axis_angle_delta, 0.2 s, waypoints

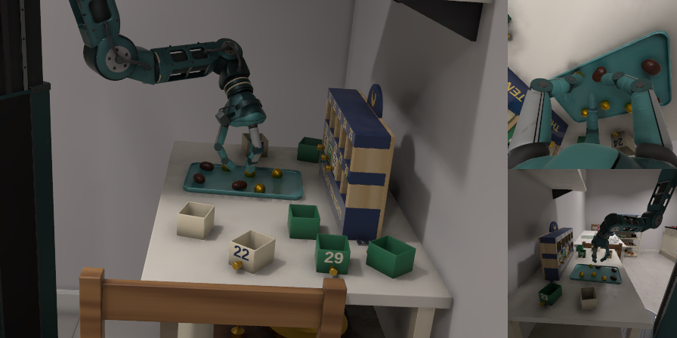R 351 273 66, 12 -4 -99, -87 48 -13, 32, tips 0 -24 151, 21 12 151, -20 12 151. Base. Camera 1025 -971 583, -43 83 -35, 87 48 7

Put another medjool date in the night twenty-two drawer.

position: -1.1 0.0 -0.3; rotation: -0.70 0.64 0.32 1.6; gripper: 3.7; thumb: 0.0 -0.2 0.2; index: 0.2 0.1 0.2; middle: -0.3 0.2 0.2
base: 0.0 0.0 0.0
